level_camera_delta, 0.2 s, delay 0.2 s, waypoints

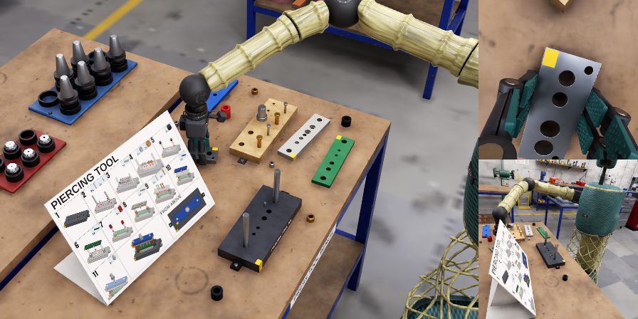R -121 1368 1491, 1 100 0, -10 0 -99, 56. Base. Camera 1387, 0 68 73, 100 0 0

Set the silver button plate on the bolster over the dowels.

R500470500500499500490 B501500500
